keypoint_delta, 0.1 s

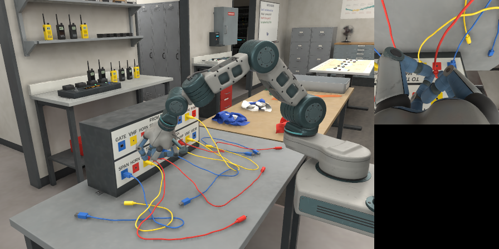R -141 437 952, -41 86 30, -91 -36 -22, 21, tips 0 -25 127, -23 0 98, 0 16 154, -19 0 156. Base. Camera 571, -1 31 95, 100 2 0

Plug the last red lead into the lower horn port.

R493532500492495501518506510i500500500m500480488r520500489 B500500500
